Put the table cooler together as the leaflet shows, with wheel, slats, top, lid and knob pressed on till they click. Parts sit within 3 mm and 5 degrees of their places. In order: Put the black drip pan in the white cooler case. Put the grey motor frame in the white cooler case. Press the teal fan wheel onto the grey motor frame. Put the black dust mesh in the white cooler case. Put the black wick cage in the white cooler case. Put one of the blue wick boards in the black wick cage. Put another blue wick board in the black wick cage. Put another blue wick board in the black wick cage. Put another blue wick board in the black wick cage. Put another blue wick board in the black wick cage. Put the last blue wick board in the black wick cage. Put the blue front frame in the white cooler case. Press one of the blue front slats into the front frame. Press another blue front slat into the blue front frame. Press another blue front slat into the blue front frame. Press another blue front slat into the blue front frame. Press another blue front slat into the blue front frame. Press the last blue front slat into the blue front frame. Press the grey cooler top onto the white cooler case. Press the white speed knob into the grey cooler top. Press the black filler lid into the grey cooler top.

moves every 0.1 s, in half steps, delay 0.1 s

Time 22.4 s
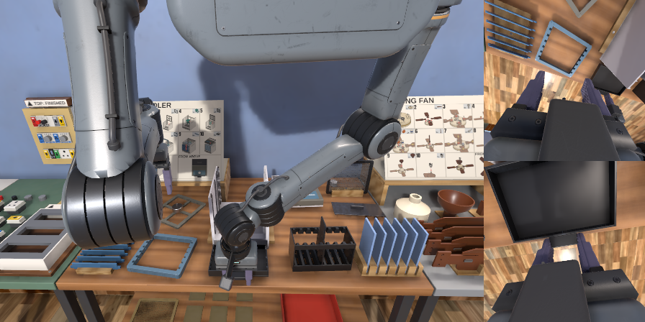C526 R494645374500598518600501497043e571553394 L439597405500600500599500513066e462544318

hold
hold
R501500498
hold
hold
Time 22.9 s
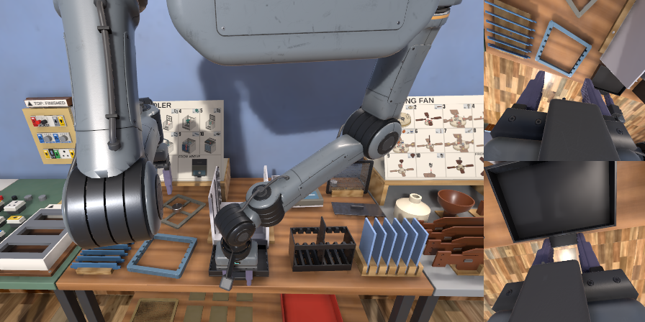C526 R494645373500598518600501497043e571553393 L439597405500600500599500513066e462544318

hold
R502500501503496499500
R503502502506494499500
R502502504503496499500
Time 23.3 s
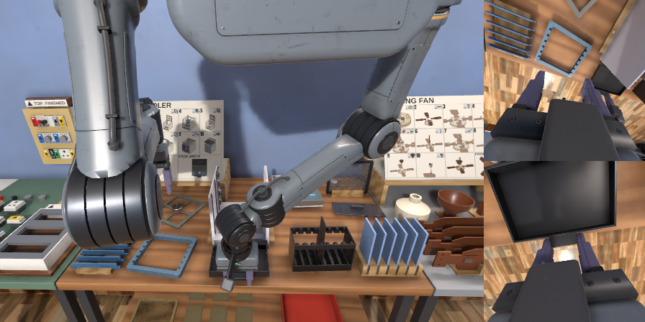C526 R494645374500598520600500500043e570553394 L439597405500600500599500513066e462544318

hold
hold
hold
R500500507
R502500513
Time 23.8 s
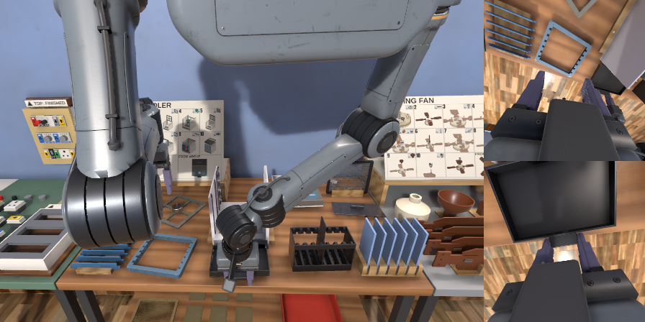C526 R494645374500598520600500500043e571553395 L439597405500600500599500513066e462544318

R503500514
R505500510
R503500514
R502500520
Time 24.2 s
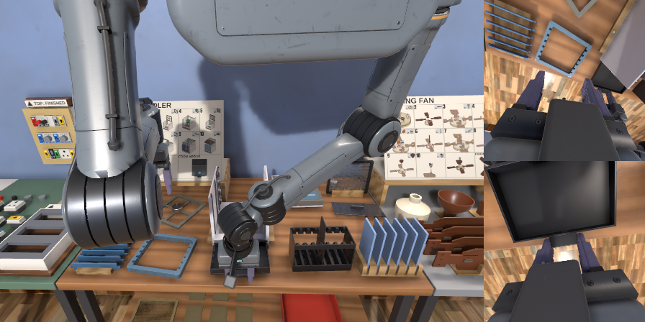C526 R495645376499598519600501500043e572553395 L439597405500600500599500513066e462544318

R504502521
R505502519
hold
R506504518504498498500
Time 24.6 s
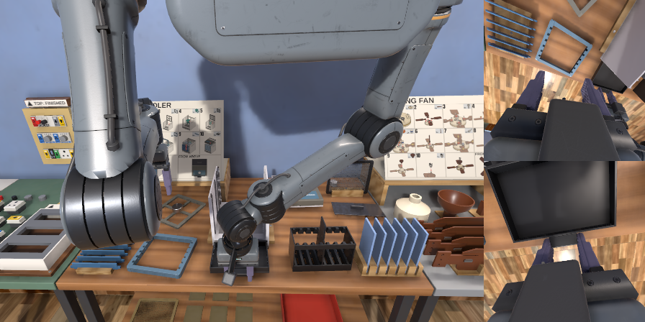C526 R494645377499598518600501499043e572553395 L439597405500600500599500513066e462544318

hold
hold
R505502510 L505512503506504501500
R505502503 L510526499511508505500
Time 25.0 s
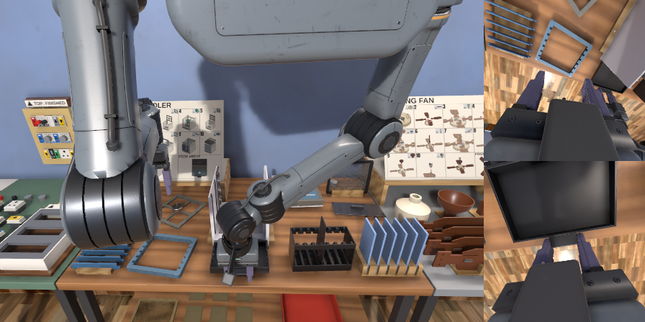C526 R494645377500598518600500499043e572553395 L439597405500600500599500512066e462544318

R505502496 L516542493518514509500
R502502489 L519554493525518513500
R499500490 L522562490528518512500
L521562489528518512500
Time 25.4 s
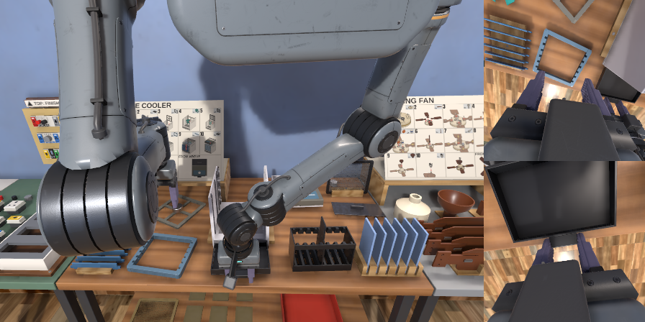C526 R495645375500598520600500500043e571553395 L443609403493598518600507500066e464536307

L522560490528520512500
L522558490528520512500
L523560489528520512500
L523558489528520512500
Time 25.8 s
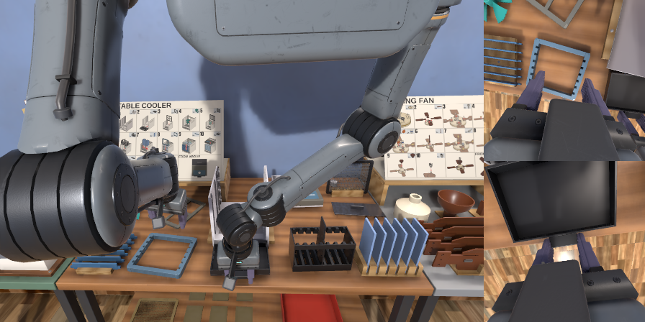C526 R495645375500598520600500500043e571553394 L448623401488592538598518488066e461530300

L523554489525518513500
L521550489523516512500
L516536493516512508500
L508522495511508505500
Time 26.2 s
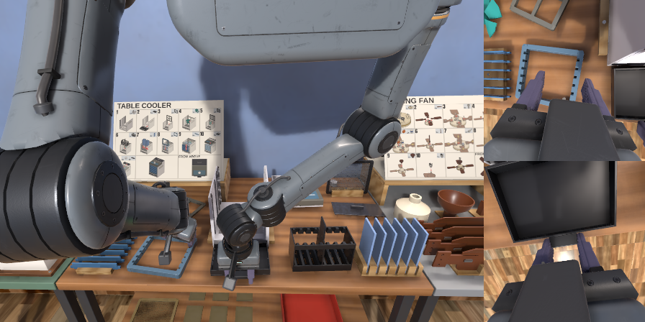C526 R495645375500598520600500500043e571553394 L453633399486583554594528480066e460530299

L504510498
hold
L500500500
hold
hold
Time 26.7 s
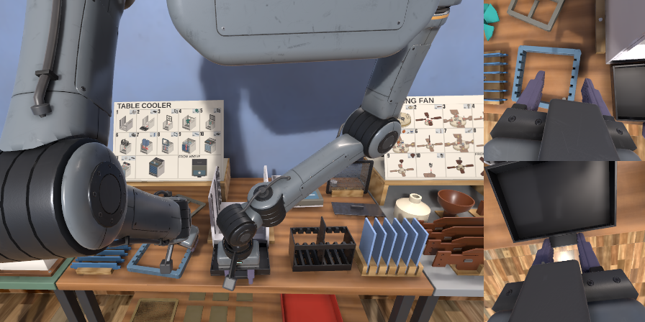C526 R495645375500598520600500500043e571553394 L453634399486581557593530480066e459530300

R498500499502500501500
R496500500504500500500
R496500502
R499500506502498501500
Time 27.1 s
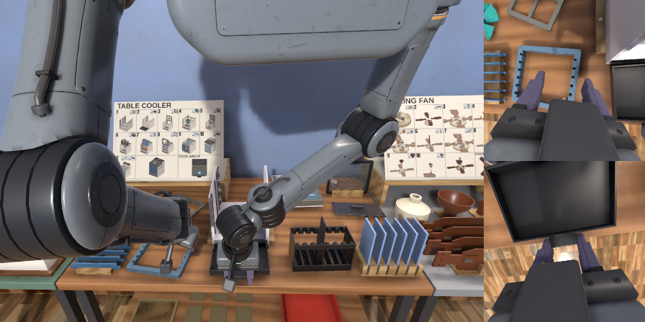C526 R494645375500598522600500500043e570553395 L453634399486581556593530480066e459530300

R504500509
R505500510500500500500
R503498514500502500500
R499498521
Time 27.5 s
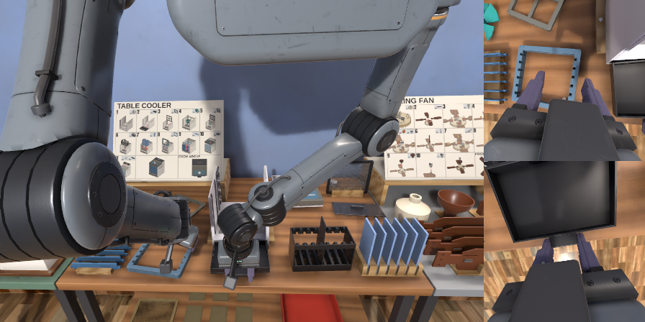C526 R495645377500598522600500500043e571553396 L453634399486581556593530480066e459530300

R495500539500506500500
R493500554500508500500
R495500565e505496519
R501500571e508494526
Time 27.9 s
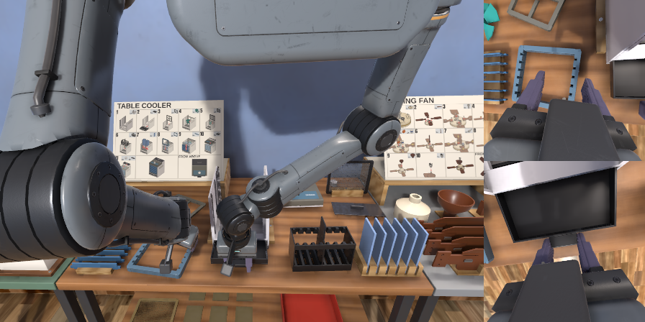C526 R494645388501598522600500496043e572552398 L453634399486581556593530480066e459530300

R503500572
R502500562
R503500542
R501502524
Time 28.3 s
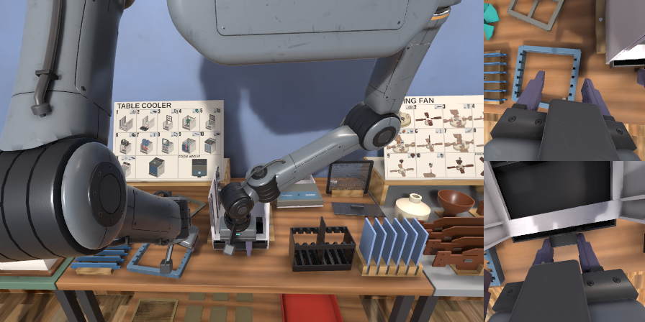C526 R495645401500598522600500496043e574552402 L453634399487581556593530480066e459530300

R501502510
hold
hold
R501500498500502500513 L496496518499498497493
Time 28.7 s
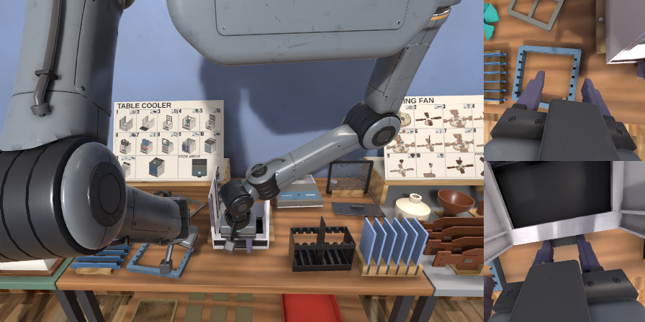C526 R495646402500598522600500496043e574552402 L453634399486581556593530480066e459530300

L490490539496496495500
L484482565492492490500
R501500503 L479478584488490488500
L475480595488488485500
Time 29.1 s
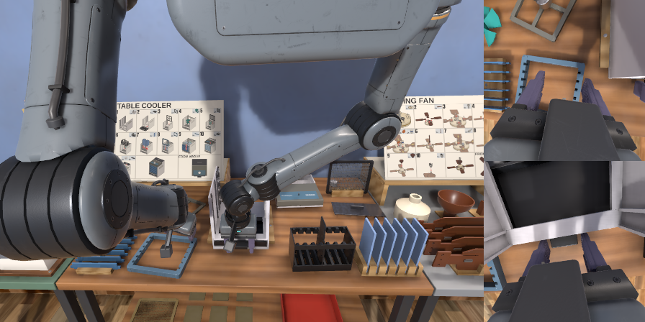C526 R495646402501598522600500495056e575552402 L450631411489585551596523483059e458536307

L473486594488488485500e502552574
L470490592488490488500
R501496498 L467494592492492490500
R499482494 L464498593494494491500
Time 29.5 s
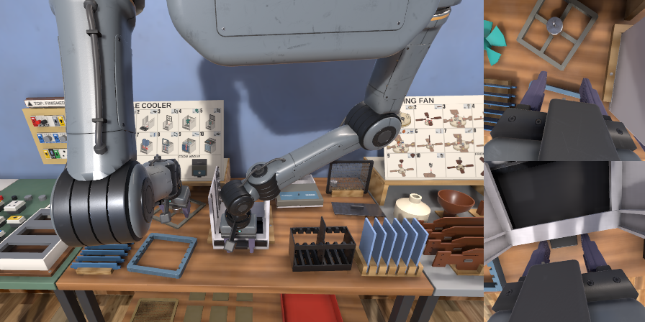C526 R495645402501598522600500495056e575552402 L443629432493590544599513490059e458547324

R498468492501498503500 L466506590494494491500
R496464491504492512500 L473518582490490489500
R495466492509484524500 L482528571488488485500
R495472492510482530500 L493530550490490489500
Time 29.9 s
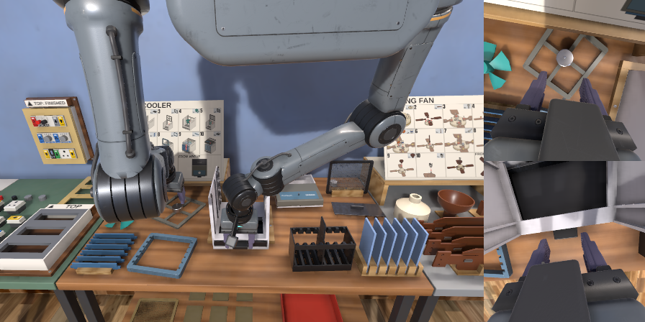C526 R494638400490596525599510502056e580550408 L437632450498593537600503496059e457554346

R496478491509482531500 L499526525493494493500
R496482488507482530500e504464573 L499514506
R495484490509480531500e493464566
R495484492509480531500e495472546
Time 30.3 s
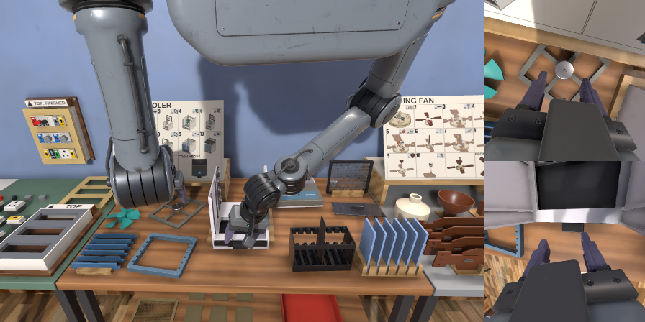C526 R493634399467590528594530515056e583544420 L437636454500594534600500499059e457554352

R498484487509482531500e509488520
R501480487509482531500e525500497
R504474486509480531500e540504485
R511466481509480531500e554504477
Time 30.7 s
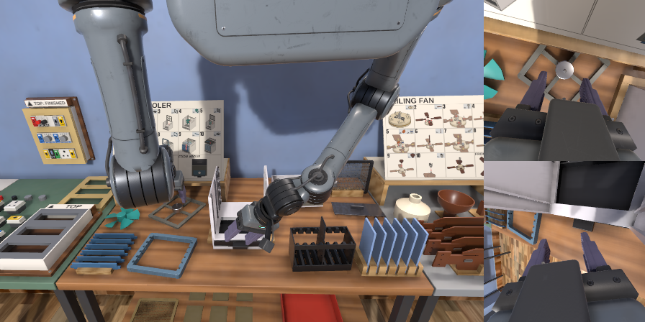C526 R493629396440576526579551533056e587541424 L436636454500594534600500499059e457554352

R524458477509482531500e567504471
R543442472508486526500e591494467
R561430477507490519500e612482463
R572426493505492515500e622464465
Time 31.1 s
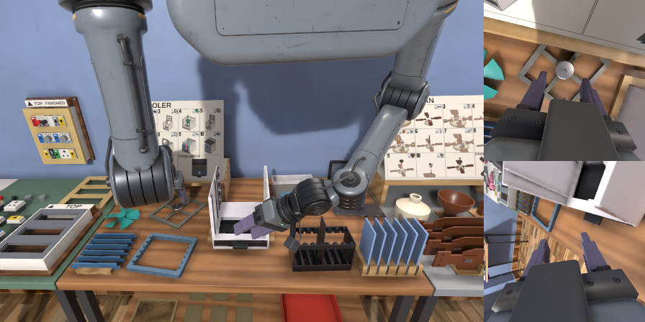C526 R502617390425562522564562544056e606539418 L436636454500594534600500499059e457554352

R577430512503492514500e627444470
R579434527503494514500e622430469
R581440536503494511500e613420468
R582446543502496508500
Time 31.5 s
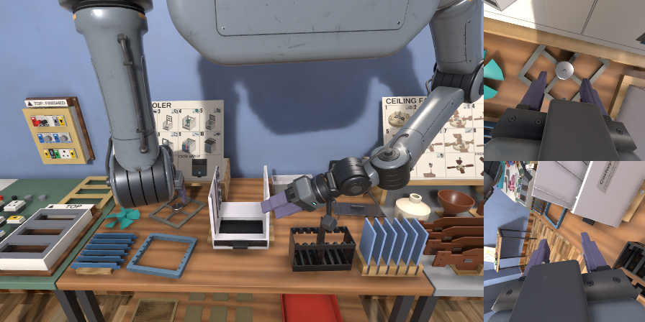C526 R517604394419555520557566548056e627530413 L437636454500594534600500499059e457554352

R585452549501496506500
R584456551
R584460551500498504500
R580462549502496508500
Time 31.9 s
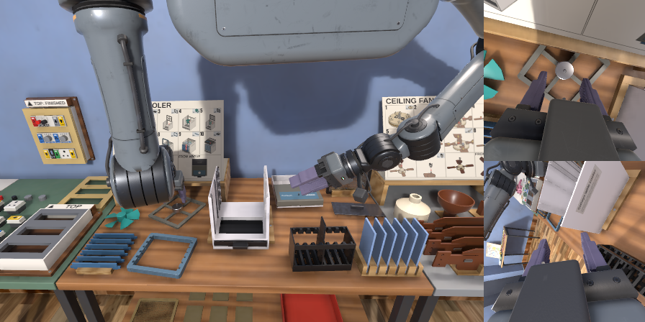C526 R538592406416551519553568550056e648504409 L437636454500594534600500499059e457554352

R571464546503492511500
R545476530503492511500
R519490511503494511500
hold
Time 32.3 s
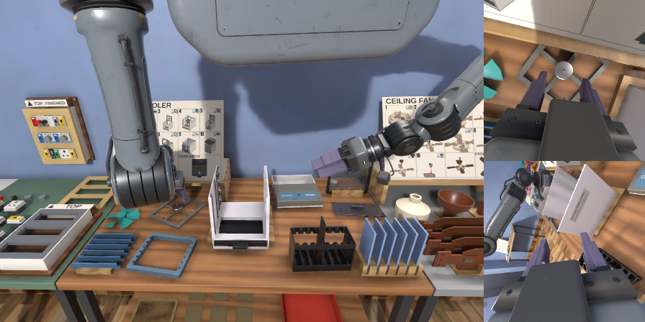C526 R548586413412544516545571555056e654493405 L437636454500594534600500499059e457554352

R500500500
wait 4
R499500502
hold
R499500502
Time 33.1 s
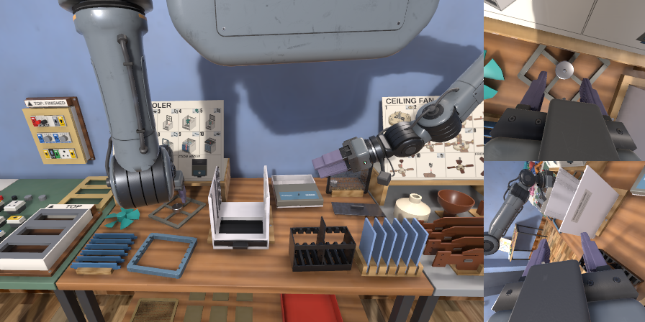C526 R548586413411543515544571555056e654493405 L436636454500594534600500499059e457554352

hold
hold
L499526509501498498500
L501548517
L500548519
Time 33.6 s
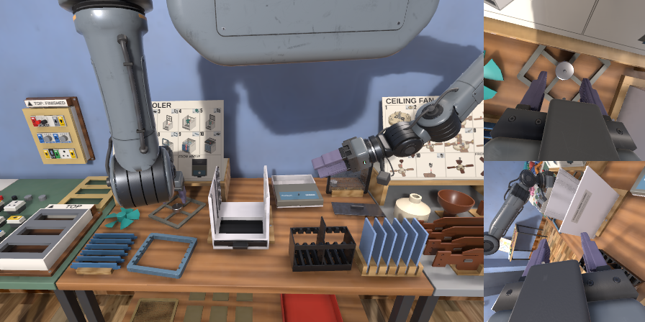C526 R548587413411543515544571555056e654493405 L436640455501594534600499500059e456555355

L501536514
L500526507
L500516504
hold
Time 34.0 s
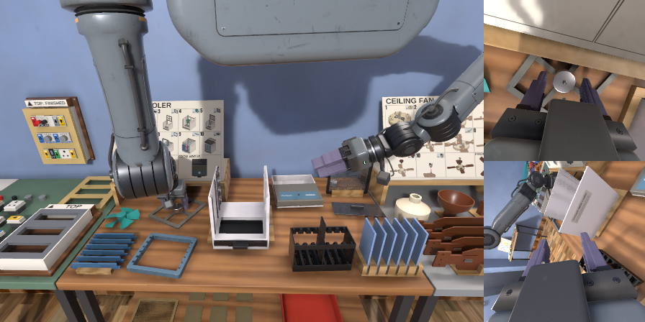C526 R548586413411543515544571555056e654493405 L437647457501594534600500500059e454555360

hold
L502500501500500500468
hold
hold
hold
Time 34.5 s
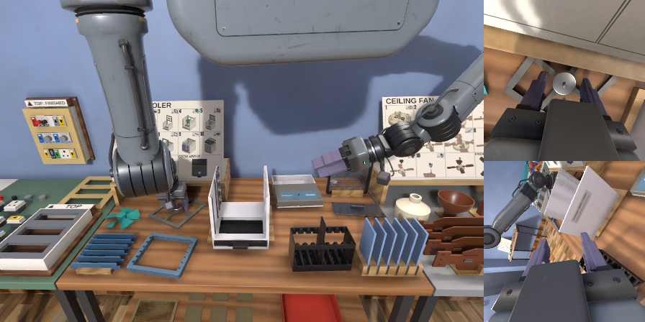C526 R548586413411543515544571555056e654493405 L437648458501594534600500500059e454555360

hold
hold
hold
hold
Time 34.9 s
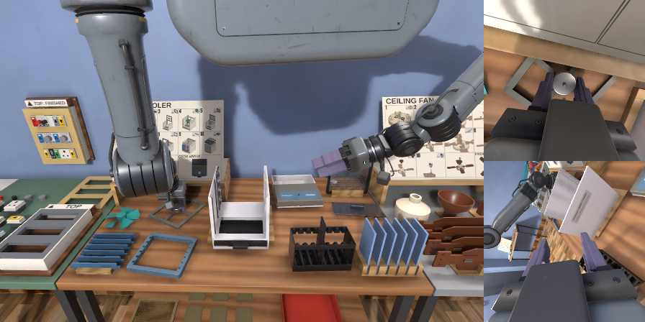C526 R548586413411543515544571555056e654493405 L437648458501594534600500500038e454555360

L499498497
L499492490500496500500
L498488480500490500500
L498490473500478500500
L498494473499468502500
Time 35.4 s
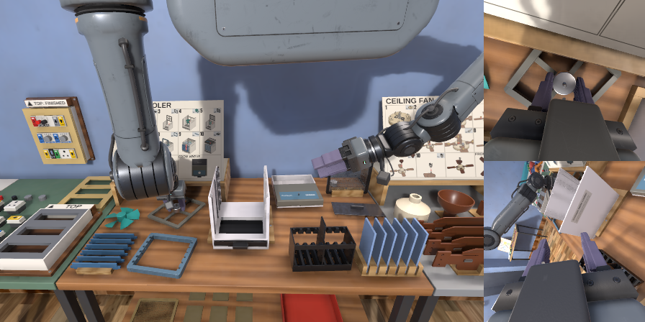C526 R548586413411543515544571555056e654493405 L436646455499594534600499505038e457555356

L499502478499470502500
L498508485500478500500
L496510491500488500500
L498508496
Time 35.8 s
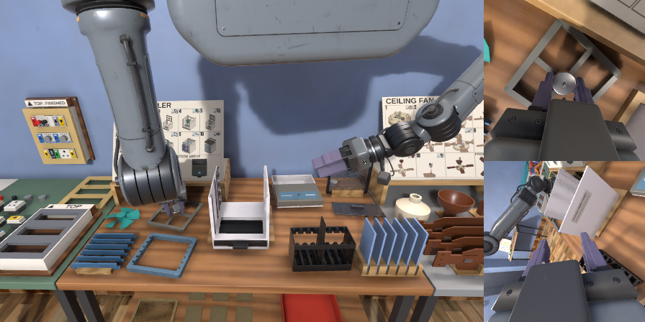C526 R548586413411543515544571555056e654493405 L436647450492594533597500525038e460554354

hold
hold
hold
L500502500500500500515
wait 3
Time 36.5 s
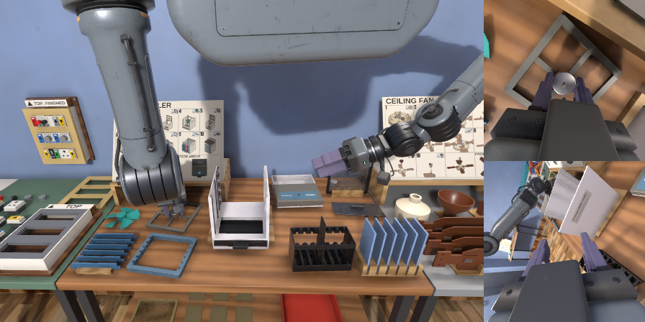C526 R548586413411543515544571555056e654493405 L436648450492594533597500525038e460554354

hold
hold
L501490498
L502474492
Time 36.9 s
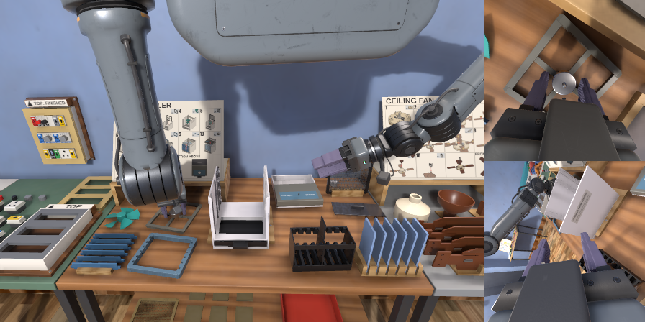C526 R548586413411543515544571555056e654493405 L436648450492594533597500525053e460554353

L504466486501494498506
L503466483502482497500
L505470484501472494500e537494482
L505476484501466491500
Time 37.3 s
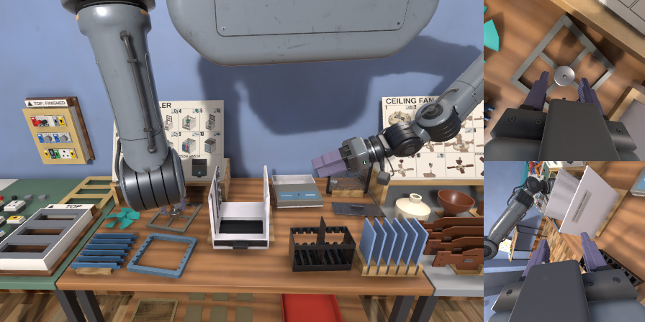C526 R548586413411543515544571555056e654493405 L437640447490594533594498534053e465553348

L505480484504464490500
L504480482504464490500
L506480483501464491500e523492489
L506482487501464491500e506496487
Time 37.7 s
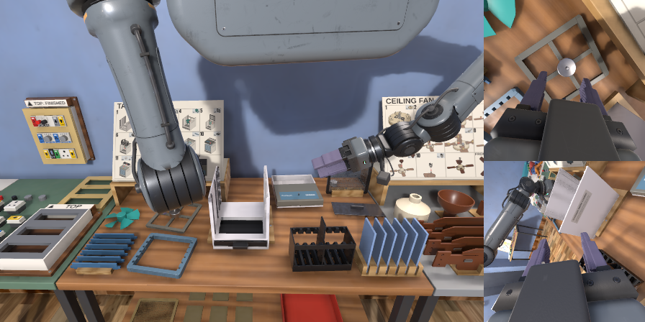C526 R548586413411543515544571555056e654493405 L438635443489594532581490558059e472552346

L502484492502466492500e500498488
L501486494502466492500e498500492
L503488499502464489500e497500498
L500492500502464489500e494500501
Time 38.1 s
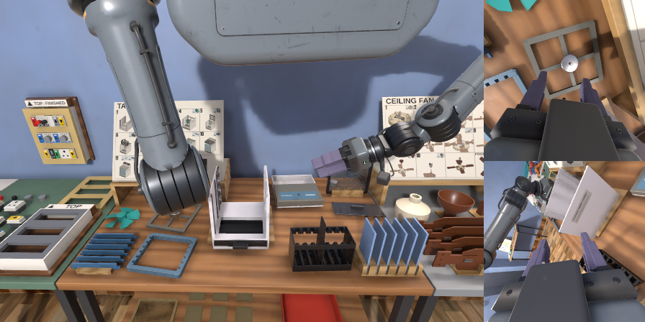C526 R548586413411543515544571555056e654493405 L439632442487594530562484577059e472552344

L499494502502464492500e503500507
L499496502502464492500e500502507
L501498503502464489500e500502507
L497498501502464489500
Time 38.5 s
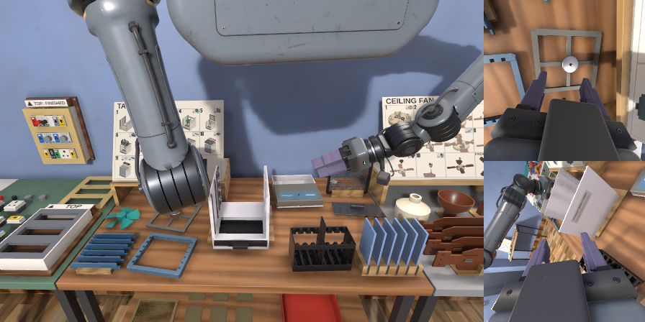C526 R548586413411543515544571555056e654493405 L439631442485595528537479591059e472552346

L499498502502464492500e500500507
L501500503502466492500e492502505
L497500501502466492500e490504505
L499500502502464489500e496502507
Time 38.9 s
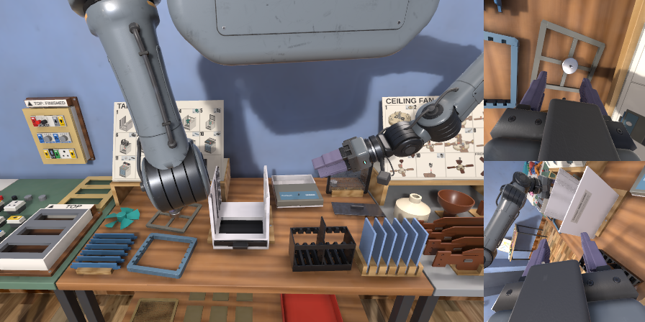C526 R548587413411543515544571555056e654493405 L438631442485595526509475596059e472552347

L501500503502464489500e495502509
L498500503504464490500
L499498502501472494500
hold
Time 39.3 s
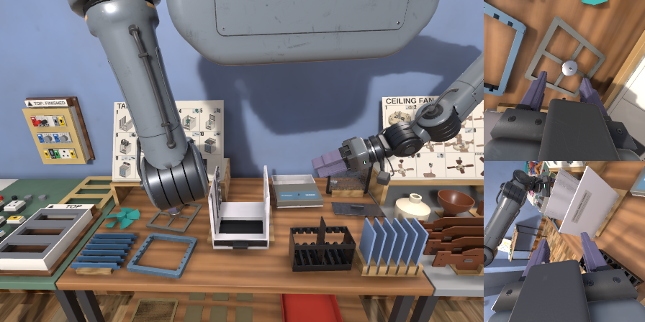C526 R548587413411543515544571555056e654493405 L438631443485596523481474595059e473552350

L500500500500498500500
hold
hold
Le478504489
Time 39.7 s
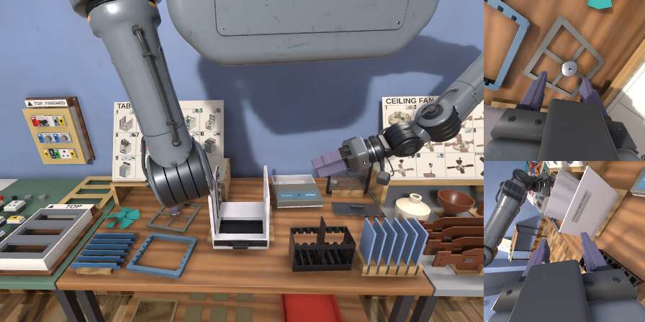C526 R548586413411543515544571555056e654493405 L438630443485596523478474594059e473552350

Le448506478
L497500498e431506474
Le429504478
Le431502483
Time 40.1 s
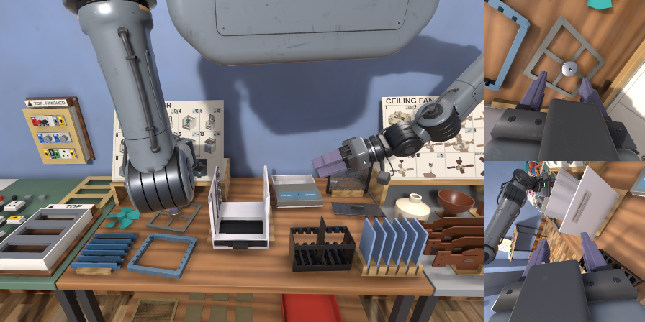C526 R548586413411543515544571555056e654493405 L438630443484596523479474594059e460553345

Le433498487
Le435496491
Le439494496
Le439492500
